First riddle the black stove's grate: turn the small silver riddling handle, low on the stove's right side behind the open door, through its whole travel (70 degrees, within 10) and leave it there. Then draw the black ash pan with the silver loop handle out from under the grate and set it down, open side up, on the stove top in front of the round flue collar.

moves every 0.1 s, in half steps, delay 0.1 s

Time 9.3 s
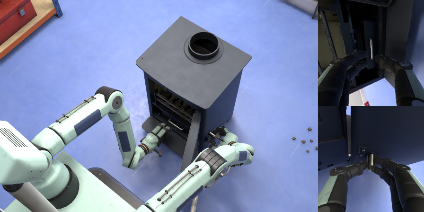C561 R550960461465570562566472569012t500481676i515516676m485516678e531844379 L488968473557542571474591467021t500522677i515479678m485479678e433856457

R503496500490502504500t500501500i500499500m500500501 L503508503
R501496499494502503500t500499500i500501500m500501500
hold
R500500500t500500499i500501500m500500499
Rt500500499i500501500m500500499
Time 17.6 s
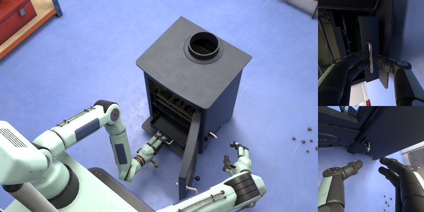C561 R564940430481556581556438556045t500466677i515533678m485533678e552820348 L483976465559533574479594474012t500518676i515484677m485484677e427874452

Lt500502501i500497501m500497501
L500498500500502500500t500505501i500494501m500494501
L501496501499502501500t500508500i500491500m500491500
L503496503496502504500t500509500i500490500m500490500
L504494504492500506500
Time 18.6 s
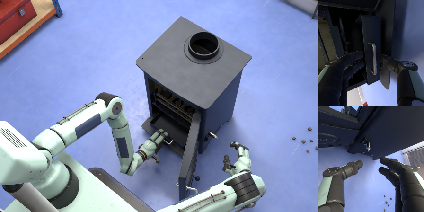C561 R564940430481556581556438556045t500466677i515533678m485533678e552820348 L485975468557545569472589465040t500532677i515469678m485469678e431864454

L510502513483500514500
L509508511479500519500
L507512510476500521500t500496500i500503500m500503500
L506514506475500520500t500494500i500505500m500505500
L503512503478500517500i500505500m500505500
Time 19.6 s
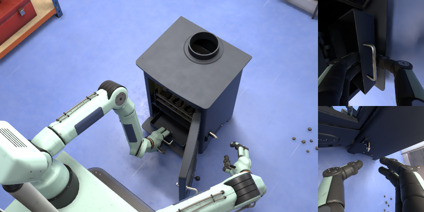C561 R564940430481556581556438556045t500466677i515533678m485533678e552820348 L487979470543574552453567443021t500521677i515477678m485477678e438844455

Lt500494500i500505500m500505500
Lt500494500i500505500m500505500
Lt500494500i500505500m500505500
Lt500494500i500500499m500500499
Lt500494497i500505498m500505498
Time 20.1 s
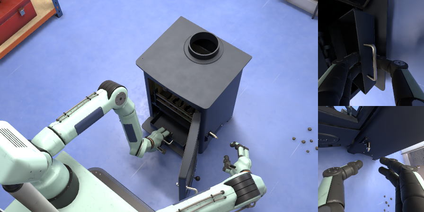C561 R564940430481556581556438556045t500466677i515533678m485533678e552820348 L487979470543574552453567442007t500512678i515483679m485483679e438843455

Lt500483491i500515494m500515494
L500496500501500499500t500474483i500524489m500524489
L500492500506500497500t500473483i500526488m500526488
L500486500508500494500
L501484499511500491500t500475486m500526488
L501484501i500526488
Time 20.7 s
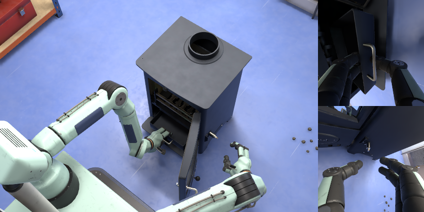C561 R564940430481556581556438556045t500466677i515533678m485533678e552820348 L487979470543573553454568443001t500508674i515485678m485485678e438844455

L501490501507500493500
L501494501
hold
hold
L489492494504502499500
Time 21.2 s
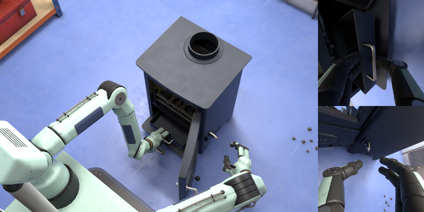C561 R564940430481556581556438556045t500466677i515533678m485533678e552820348 L487977470545570555456571445001t500508674i515485678m485485678e438844456

L473488488504506499500
L452488478504512496500
L433486471504520496500
L420488470504526496500
L418492478504530496500
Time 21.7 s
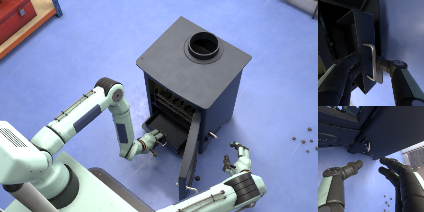C561 R564940430481556581556438556045t500466677i515533678m485533678e552820348 L480976467548571552452571448001t500508674i515485678m485485678e434842459

L416498483504532496500
L418498487504534496500
L416496494504534496500
L417496500503534497500
L418496504501534496500t500476487i500526487m500526487
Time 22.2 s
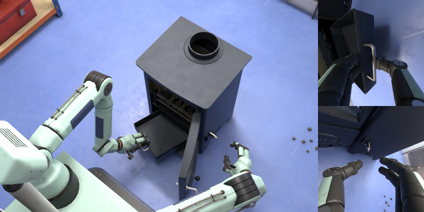C561 R564940430481556581556438556045t500466677i515533678m485533678e552820348 L456975461562571534438571465001t500508674i515485678m485485678e422842467

L419494508500536497500
L420488514501538499500e463496517
L424484515503538497500e469496514
L431476516501538496500
L438466521501540496500
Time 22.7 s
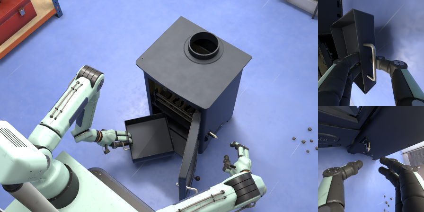C561 R564940430481556581556438556045t500466677i515533678m485533678e552820348 L435973462568572512429569487001t500508675i515485678m485485678e414840472

L448452522501540496500
L462442522500538494500
L478422523500538492500e500448503
L490406521500538492500
L503394520500536492500
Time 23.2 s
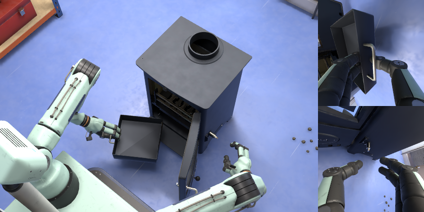C561 R564940430481556581556438556045t500466677i515533678m485533678e552820348 L423960467568572487429570512001t500508675i515485678m485485678e413830473

L512386520500532492500e513416487
L517384517499526493500
L520386514499522493500
L521388512499520493500
L523388511496518493500e501420473
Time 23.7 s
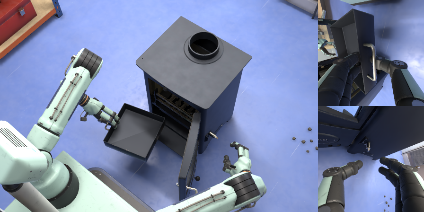C561 R564940430481556581556438556045t500466677i515533678m485533678e552820348 L425932470563571470436570530001t500508675i515485678m485485678e419806467

L523386508496516493500
L523388508497514494500
L521386507499514493500t500477488i500527486m500527486
L521388504497512494500e484424465
L520386503496510493500e484428462
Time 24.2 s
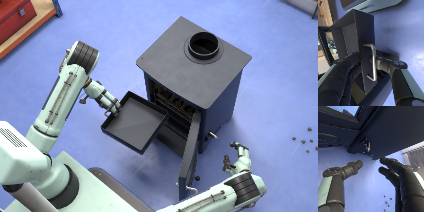C561 R564940430481556581556438556045t500466677i515533678m485533678e552820348 L430903472559571461441570539001t500508675i515485678m485485678e421782457

L521386501496510493500e476428462
L521384501497508494500
L524384504496506496500
L531390511494506494500
L540398519e470458473
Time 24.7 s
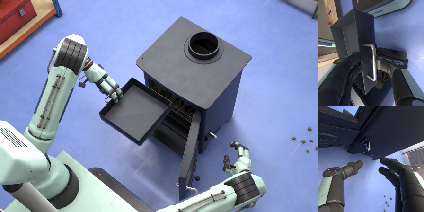C561 R564940430481556581556438556045t500466677i515533678m485533678e552820348 L436874473555571457444570544001t500508675i515485678m485485678e416761443

L554412531497502494500e481478485
L567428540497502494500
L578454551
L586472561
L590492568
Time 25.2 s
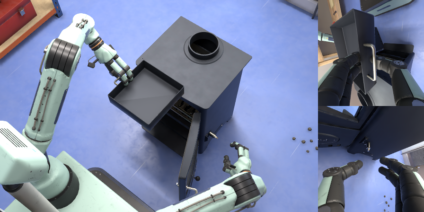C561 R564940430481556581556438556045t500466677i515533678m485533678e552820348 L449854480554571455445570545001t500509675i515485678m485485678e414756438

L588502570
L584510571
L579514566
L560518553
L543520539499496493500t500478489
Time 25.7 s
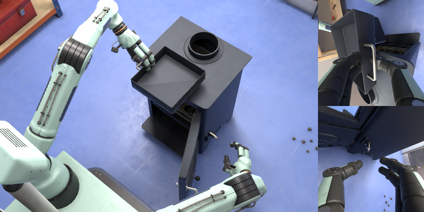C561 R564940430481556581556438556045t500466677i515533678m485533678e552820348 L472854498553571454445570545001t500509675i515485678m485485678e419772451

L524518524e510538521
L513518513499498496500e510526510
L504516504501500499500e507514504
L501514501503500500500e504506501
L500508500
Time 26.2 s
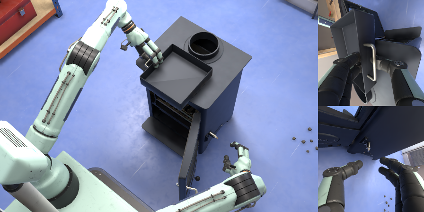C561 R564940430481556581556438556045t500466677i515533678m485533678e552820348 L480860505554572455444570545001t500509675i515485678m485485678e423781455

L499504501499498499500
L499504501
hold
L497504500499500499500i500527485m500527485
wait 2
L499504499t500489496i500514494m500514494
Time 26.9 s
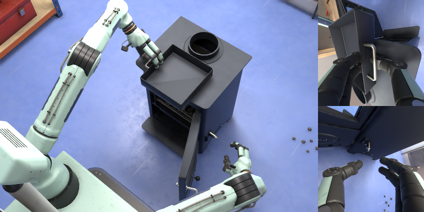C561 R564940430481556581556438556045t500466677i515533678m485533678e552820348 L480861506553573457443568546000t500508675i515486678m485486678e424781454

L499502499t500500501i500500501m500500501
L500500500t500501500i500499500m500499500
L500498500497500497500
L499494499496500496500t500501500i500500499m500500499
L497490500494500494500t500501500i500500499m500500499
L499490501496500493500t500505500i500496499m500496499
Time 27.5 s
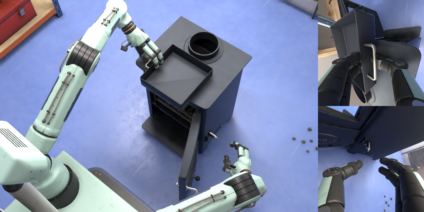C561 R564940430481556581556438556045t500466677i515533678m485533678e552820348 L480861506554572456444570545006t500511676i515483679m485482679e423781455

L497490503496502493500t500512500i500492499m500492499
L497490503496502493500t500518500i500488499m500488499
L497492503494500494500t500519500i500488500m500489500
R500500500 L497494500494500494500t500513500i500489500m500490500
L499492501496500496500t500509500i500490500m500490500
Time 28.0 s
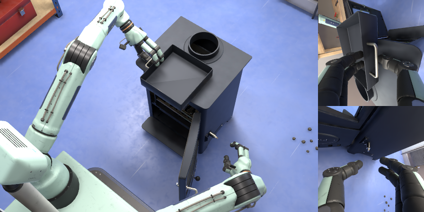C561 R564940430481556581556438556045t500466677i515533678m485533678e552820348 L480858506558566452449575542039t500532676i515470678m485470678e419782458

L499492501497500494500t500508501i500490500m500489500
L497492503496500493500t500507501m500492500
L490494507i500497500m500497500
L487492510496502496500
L480490514t500502500
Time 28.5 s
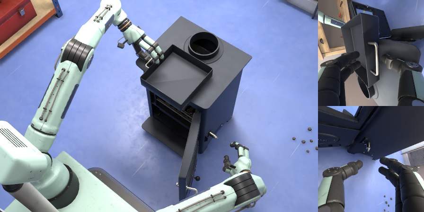C561 R564940430481556581556438556045t500466677i515533678m485533678e552820348 L479857507560562450452578540059t500541677i515459678m485459678e416783460

L473490522
L468480524500498500500
L461470529503496503500
L447456529504494507500
L437448528506488508500
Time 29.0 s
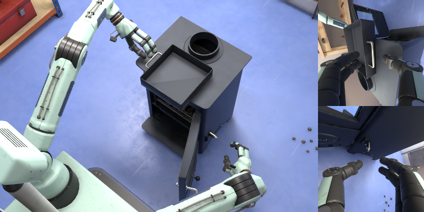C561 R564940430481556581556438556045t500466677i515533678m485533678e552820348 L470851513561563451451578539060t500543677i515459678m485460678e410784463

L428444522506482508500
L429444518506480508500
L442456513504484507500
L461472509503490506500
L482488504
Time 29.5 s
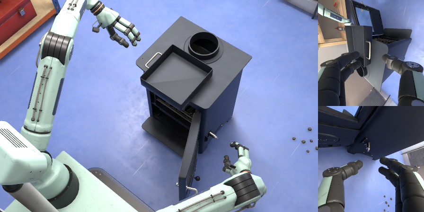C561 R564940430481556581556438556045t500466677i515533678m485533678e552820348 L454839518563568463441573535060t500543677i515459678m485460678e402771458

hold
L500498500500500500500
hold
hold
hold
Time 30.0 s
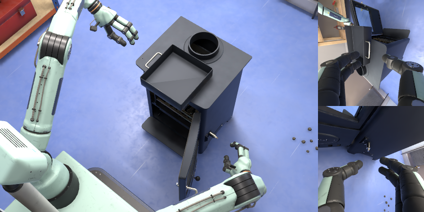C561 R564940430481556581556438556045t500466677i515533678m485533678e552820348 L452837519562569464440572534060t500543677i515459678m485460678e401769457

hold
hold
hold
hold
hold
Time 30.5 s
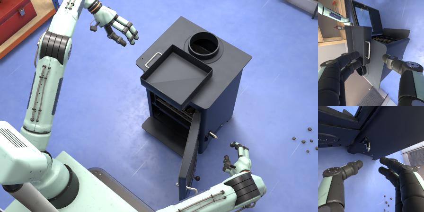C561 R564940430481556581556438556045t500466677i515533678m485533678e552820348 L452837519562569464440572534060t500543677i515459678m485460678e401769457

hold
